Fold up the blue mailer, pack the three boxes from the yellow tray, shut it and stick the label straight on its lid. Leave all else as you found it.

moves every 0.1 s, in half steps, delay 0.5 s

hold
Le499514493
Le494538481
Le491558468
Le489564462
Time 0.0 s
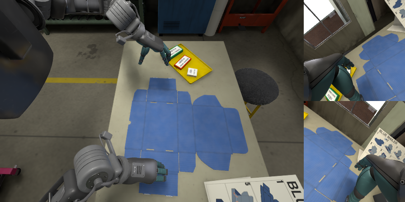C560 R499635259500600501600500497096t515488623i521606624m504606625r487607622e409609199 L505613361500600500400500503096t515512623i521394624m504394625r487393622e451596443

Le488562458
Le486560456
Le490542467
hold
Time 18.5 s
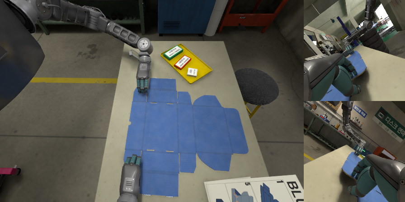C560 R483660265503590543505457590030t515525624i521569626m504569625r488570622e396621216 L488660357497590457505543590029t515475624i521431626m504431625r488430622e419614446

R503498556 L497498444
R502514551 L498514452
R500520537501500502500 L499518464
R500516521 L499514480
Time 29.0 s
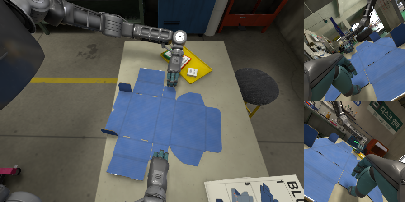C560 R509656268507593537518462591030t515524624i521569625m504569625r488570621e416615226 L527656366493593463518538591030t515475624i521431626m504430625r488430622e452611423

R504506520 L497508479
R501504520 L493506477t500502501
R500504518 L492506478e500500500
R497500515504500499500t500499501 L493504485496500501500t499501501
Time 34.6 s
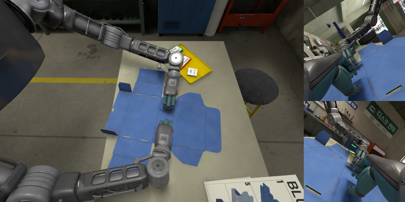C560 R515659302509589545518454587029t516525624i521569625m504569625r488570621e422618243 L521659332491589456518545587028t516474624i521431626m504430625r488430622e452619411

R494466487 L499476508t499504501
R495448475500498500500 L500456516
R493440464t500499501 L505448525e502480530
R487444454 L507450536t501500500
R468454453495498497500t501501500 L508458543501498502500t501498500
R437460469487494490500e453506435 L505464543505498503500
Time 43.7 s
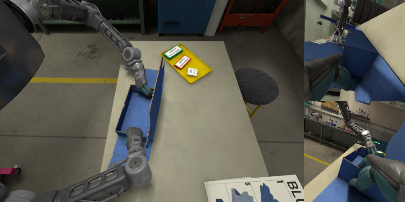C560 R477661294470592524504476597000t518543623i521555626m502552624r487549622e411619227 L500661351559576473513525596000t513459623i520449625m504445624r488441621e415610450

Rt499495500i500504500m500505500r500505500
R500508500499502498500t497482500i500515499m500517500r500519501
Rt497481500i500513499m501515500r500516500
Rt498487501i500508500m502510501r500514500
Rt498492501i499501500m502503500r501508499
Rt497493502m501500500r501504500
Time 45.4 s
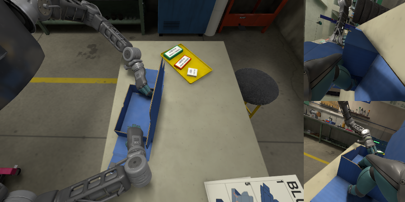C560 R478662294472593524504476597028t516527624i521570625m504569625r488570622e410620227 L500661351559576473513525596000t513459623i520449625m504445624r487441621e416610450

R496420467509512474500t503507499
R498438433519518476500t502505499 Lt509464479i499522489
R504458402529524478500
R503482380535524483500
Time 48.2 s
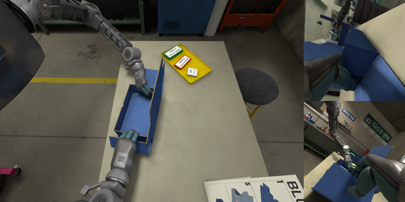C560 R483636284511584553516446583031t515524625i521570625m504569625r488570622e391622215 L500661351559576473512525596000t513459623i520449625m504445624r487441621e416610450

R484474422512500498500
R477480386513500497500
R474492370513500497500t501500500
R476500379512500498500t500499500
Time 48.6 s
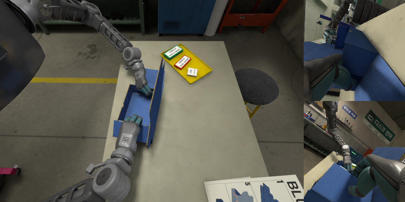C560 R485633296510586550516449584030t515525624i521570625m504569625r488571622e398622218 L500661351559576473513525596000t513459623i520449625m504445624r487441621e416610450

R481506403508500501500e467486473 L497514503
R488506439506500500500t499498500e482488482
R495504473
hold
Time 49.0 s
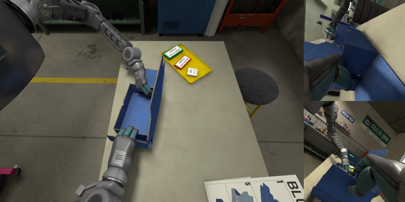C560 R482628280511582556515443581029t516526624i521570625m504569625r488570622e392621214 L500661352559576473512525596000t513459623i520449625m504445624r487442621e416610450

hold
R498502501
hold
Lt509464480i499522488m501513494r501508496
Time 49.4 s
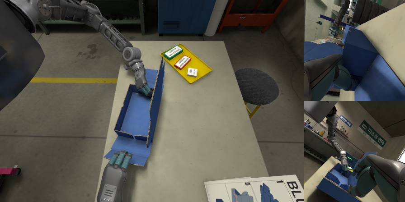C560 R478629263512578561515438577030t515525624i521570625m504569625r488570622e385618208 L500661351559576473512525596000t513459623i520449625m504445624r487441621e416610450

R498502501
R497502503
hold
hold
hold
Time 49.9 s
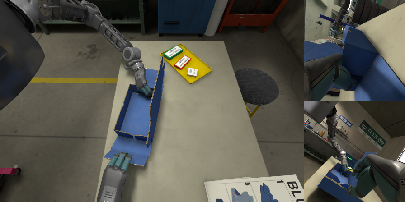C560 R478629263512579561515438577031t515524624i521570625m504569625r488570622e384618208 L500661351559576473513525596000t513459623i520449625m504445624r487441621e416610450

R497518487504500499500
R495536470509500498500
R494562456514500498500
R493578451516500497500
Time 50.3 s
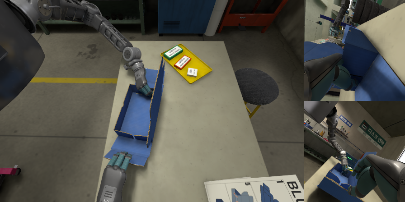C560 R478629263512579561515438577031t515524624i521570625m504569625r488570622e384618208 L500661351559576473512525596000t513459623i521449625m505445624r487441621e416610450

R497592469
R502594493504500499500
R508580519
R511562535496502501500
R512522545491502502500e509502508
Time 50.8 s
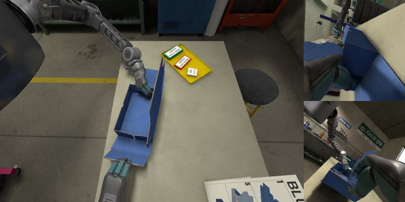C560 R478636258513575565515434574031t515524624i521570625m504569625r488570622e383620209 L500661351559576473512525596000t513459623i521449625m505445624r487441621e416610450

R510486549488500502500
R509460550487500500500
R508456556487500503500
R509460560488500502500
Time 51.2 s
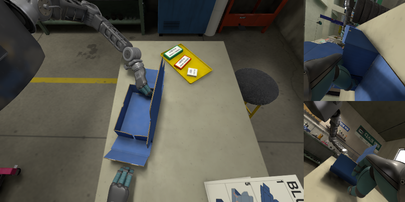C560 R478655257513571569514430570031t515524624i521570625m504569625r488570622e385626216 L500661351559576473512525596000t513459623i521449625m505445624r487441621e416610450

R509464563490500503500m501500500
R509472566490500503500
R509478569488500502500m501501501
R510486570484500503500m500501501
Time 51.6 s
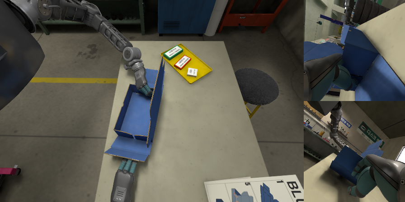C560 R481652266513577563515436575031t515524624i521570625m504569625r488570622e386625216 L500661351559576473512525596000t513459623i521449625m505446624r487442621e416610450

R510494570480500504500
R509502563470500505500
R508512556463500506500m500503501
R506518547464500507500i500509502m500507502
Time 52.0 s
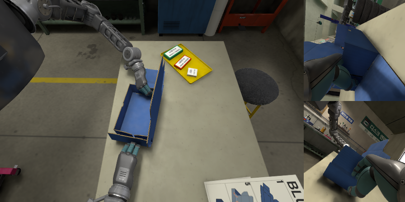C560 R483645278511582556516443580030t515524624i521570625m504568625r488570622e390624217 L500661351559576473512525596000t513459623i521449625m505446624r487442621e416610450

R504526539471500506500i500513504m499510504
R501526528483500504500i500518505m499513505
Ri501516504m499505501
R497510497i500503500m500501500
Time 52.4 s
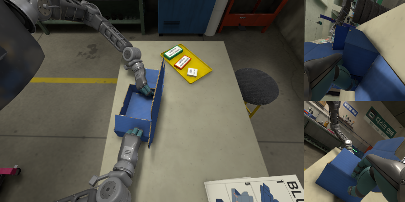C560 R486644289509591542518457589023t515524624i521560623m504563623r488568621e398621218 L500661351559576473512525596000t513459623i521449625m505446624r487442621e416609450

Ri500496499m500498500
Ri500494499
Rm500495499
Ri500498500m500495499 Lt509464480m500512495r501509495
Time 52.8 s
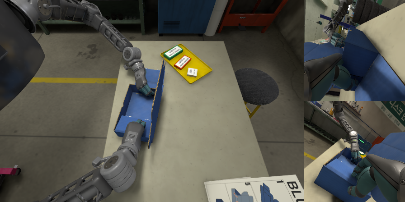C560 R487646295506596526519473595033t515524624i521573626m504572626r488569622e403619219 L500661352559576473512525596000t513459623i521449625m505445624r487441621e416610450

hold
Rm500494499
R496508495497502497500m500494499
R496512495492504488500m500493498
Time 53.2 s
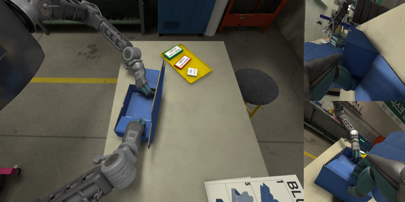C560 R487646295506596526519473595034t515524624i521571626m504573626r488569622e403620219 L500661352559576473512525596000t513459623i521449625m505445624r487441621e416609450

R495518497486506478500e476500481
R495524497483508467500m500494498
R496526495481510459500i500499500m500495499
R496530495482510455500
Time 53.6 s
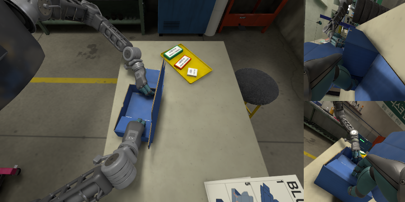C560 R487646295506596526519473595032t515524624i521570626m504572626r488569622e403620219 L500661352559576473512525596000t513459623i521449625m507446624r487441620e416609450

R498530494485510452500
R499534493490510451500m501499500
R501536492494510453500m501501501
R502538490495510457500m500502501
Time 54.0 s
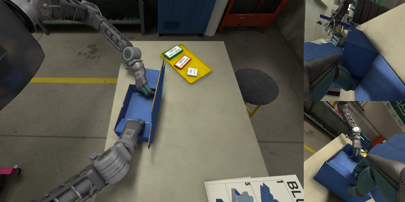C560 R487648295520596519519477596030t515524624i521569625m504568625r488569622e399620217 L500661352559576473512525596000t513459623i521449625m507446624r487441620e416609450

R501540489497510466500m500503501
R501540489501506476500i499500500m500503501
R501538492501504486500m500502501
R503532500499502493500m500501501
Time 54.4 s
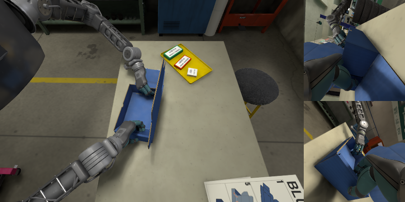C560 R488652294554584507518480596028t515524624i521569625m504565624r488569622e385624214 L500661352559576473512525596000t513459623i521449625m507446624r487441620e416610450

R502526509
R501526510498500504500i501499499
R503522510496498514500
R505516503494496526500
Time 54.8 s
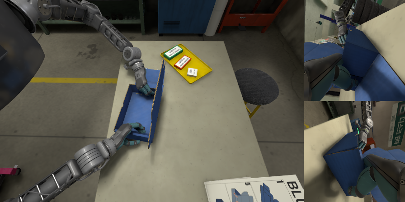C560 R489657293570571504519476595030t515524624i521570626m504568625r488569622e379627216 L500661352559576473512525596000t513459623i521449625m507446624r487441620e416610450

R509508498490496537500m500500499
R507506489491496545500
R503508485492494546500t501503500i500501501m500498500r500495500
R503510485492494541500t501509499i500498500m500496500
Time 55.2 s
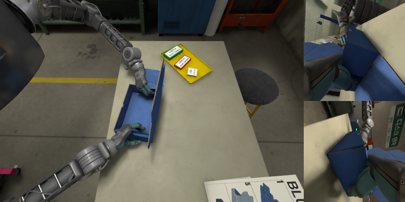C560 R490659294572570505518474595031t515524624i520570625m504570626r488569622e379627216 L500661351559576473512525596000t514459623i521449625m507446624r487442620e416609450

R501508489495496531500t501514497i500494499m500495499r500496500
Rt500498500i500499500m500501500r500504500
Rm500503500
Rt499490502i500503501m500504501r500505500 Lt510465480m498512494
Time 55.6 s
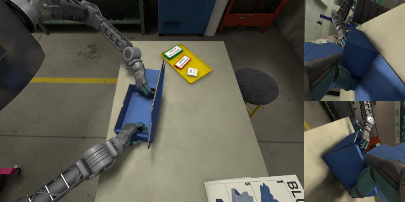C560 R490660294550586505519483597031t515524624i521570625m504569625r488569622e391623216 L500661352559576473512525596000t513459623i521449625m507446624r487441620e416610450

R499504498498500501500t500496501m500503501r500501500
hold
Lm501514492
Rt500505500m500496500r500496500
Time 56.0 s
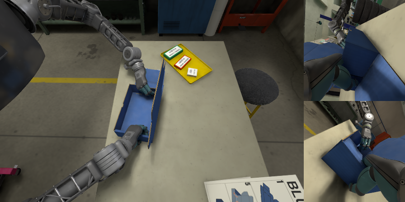C560 R490661293535594504519489598019t516533623i521567624m504566625r488566622e396621217 L500661352559576473512525596000t513459623i521449625m507446624r487441620e416609450

Rt500506500m500494500r500495500 Lm503515492
Rt500506500r500495500 Lt511464480m504516491
R497502500t500505500m500500499r500500499
R497502500t500504500r500502500
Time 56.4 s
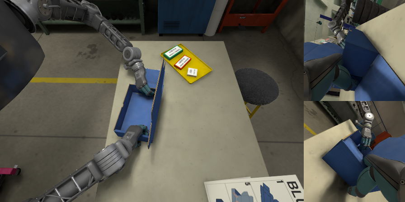C560 R490661292534594504519489598032t515524624i521570625m504571626r488570622e397621217 L500661351559576473512525596000t513459623i521449625m503445624r487441620e416610450

Rt500504500r500502500 Lm500513494r501508496
Rt500504500
Rt500504500
Rt500505500 Lm498512494
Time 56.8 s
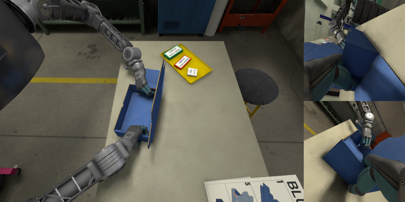C560 R490661292534594503519490598024t515530625i521570625m504567626r488566622e397621217 L500661351559576473513525596000t513459623i521449625m504446624r487441620e416610450

Rt501511496i500493498m500496499r500498499
Rt503526488i499483495m500491497r500495499
Rt505538478i499476491m500487495r500493498 Lm500514493
Ri499480493 L495514504
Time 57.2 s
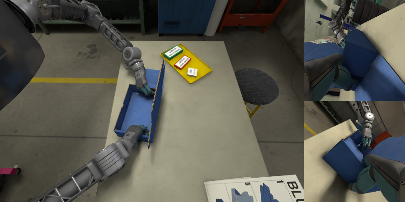C560 R490662292534594503519490598021t515534625i521570626m504570625r487569622e396621217 L500661352559576473512525596000t514459623i521449625m507446624r488441620e416609450

R498500510507500499500r500496499 L497510505m502515492
R497498508514500498500 L497502505m504517491
R497500505519500497500
R498498504519500494500t506531482r501496499 L497502503m502515491
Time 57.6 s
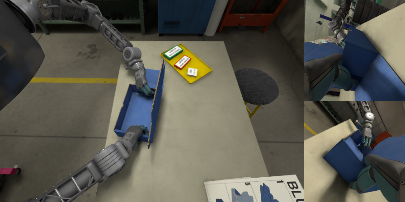C560 R490662291534594503519490598007t515541622i521562623m504564624r487566621e396621217 L500661351559576473512525596000t513459623i521449625m504446624r488441620e416609450

R500498500513500497500m501492497r501495499 Lt509464480m501513493r501506497
hold
Lt507464480i498522487m497509495
Rr500493498
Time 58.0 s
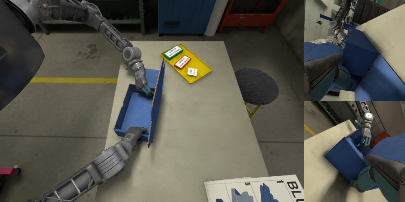C560 R490662291534594506519487597004t515543622i520561623m504563623r487564621e395622217 L500661351558577473512524596000t513460624i521449625m503446624r487442620e416609451

hold
Lm500513493
hold
R500496500
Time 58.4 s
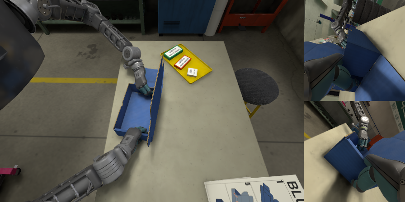C560 R490662292535593513519479596004t515543622i520561623m505563623r488565621e393622216 L500661352558577473512525596000t515460624i521449625m508447624r488443619e416609451

hold
Lm498511494
hold
Rt507530482i500485494r501493497
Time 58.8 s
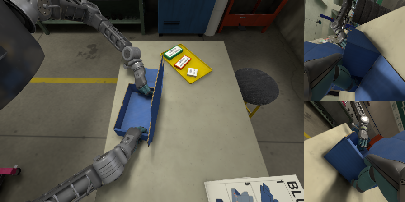C560 R490662292535593513519479596004t515543622i520561623m505563623r487565621e393622216 L500661352558577473512525596000t514459624i521449625m505446624r488443619e416609451

Lm501514492
R498498501502500493500t506525487i500488496m500493497
R497500503496502483500t504518492i500493498m500496498r500495498 Lm502516491
R493502504490504469500t504513495i500496499m500497499r500496498 Li499522488m504517489
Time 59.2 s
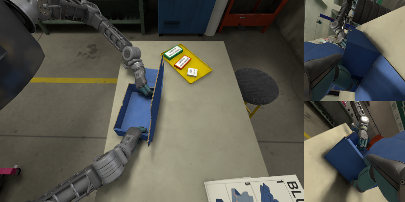C560 R490661292535593513519479596004t514543622i520561623m505563623r487565621e393622216 L500661352558577473512525596000t515459624i521449625m506446624r488443619e416609451

R491506505483506459500t502510497i500498500m499498499 Lm503516490r501505498
R491510508481506456500t501507498i500499500 Lm500513493
R492516509482506460500t498508498i500497500m499496499r500497499
R491526511484504469500t495507498
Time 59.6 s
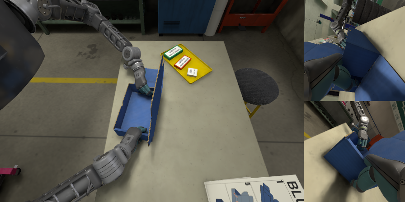C560 R490661292537592512519480596004t515543622i520561623m505563623r488565621e393622216 L500661352558577473512525596000t513460624i521449624m501446624r488443619e416609451

R488536513486502478500t496509497i500495499m500498500r500499500
R486542512m500497499
R485544513
R482546513 Lt506465481
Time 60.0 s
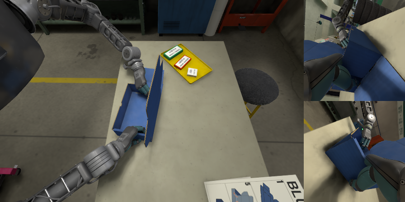C560 R490660291555584502519485597007t520542623i521562625m504564624r488565621e387624215 L499660351558577473512525596000t514459623i520449625m505446624r488443619e416609451

Rm500497499
hold
hold
R480540514493504485500t495512495i499493498m500496499
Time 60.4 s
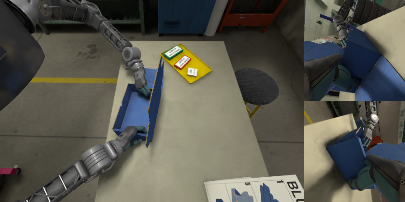C560 R492660291561579500518486597006t522542623i522563625m504564625r488566622e386624215 L500661351558577473512525596000t515459623i520448625m506446624r488443620e416609451

R480534517t497524488i498486495m500492497r500496499
R480526517495502485500t500535478i498479491m501488495r500494498
R480518517497500487500t500535478
R482512518498500486500i499479491
R485508516498502486500t501536478
R486508514
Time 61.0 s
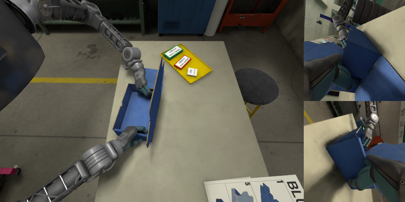C560 R492660291560580500519486597006t522543623i522562625m504564625r488566622e386624215 L500661351558577473512525596000t514459623i520448625m506446624r488443620e416609451

hold
hold
hold
R491516511497500490500
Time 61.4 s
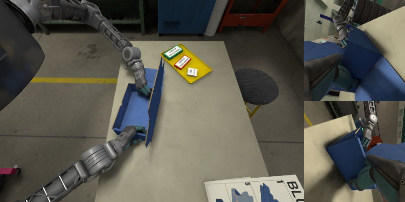C560 R490660292560580501519484597004t520543623i519561624m504563624r487565621e385625215 L500661351558577473512525596000t514459623i520448625m506446624r488443620e416609451

R491520511495500488500
R489526512494500487500
R489532512493500485500
R489538512
R489540512493500485500
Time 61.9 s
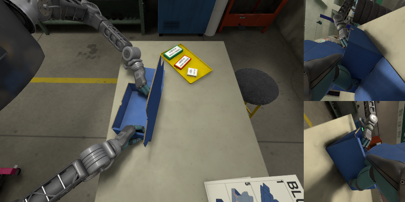C560 R490659292561579501519484597004t520543623i519561624m504563624r487565621e385625215 L500660351558576473512525596000t514459623i520448625m506446624r488443620e416609451

R489540512491500484500
Lt505465481
hold
hold
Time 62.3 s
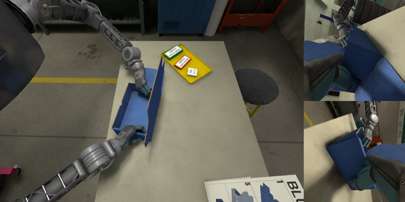C560 R490660292561579500520485597004t521543623i519561624m505563624r487565621e385625216 L500661351558577473512525596000t514459623i520448625m506446624r488443620e416609451

Rt500530483i501484494m500492497
Rt498524488i501488495m500494497r500497499
R489542512t498520491i500491497m500495498r500498500
R489544512491500484500t497517493i499493498m500496499
R489546512t497515494i499494498m500497499
